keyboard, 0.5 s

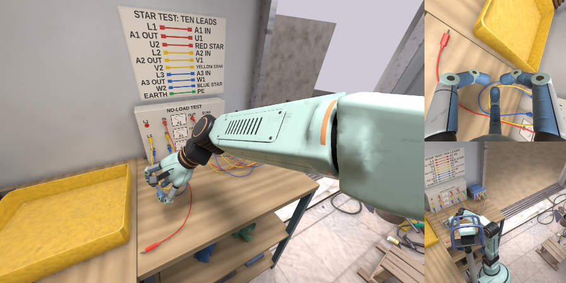R -165 342 300, -66 75 4, -34 -34 88, 19, tips 0 -18 133, 15 9 133, -15 8 132. Base. Head -24 30. Camera 1307, 0 51 86, 100 0 0

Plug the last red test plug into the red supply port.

> d13 f52 s86 i1 q26 l3 x1
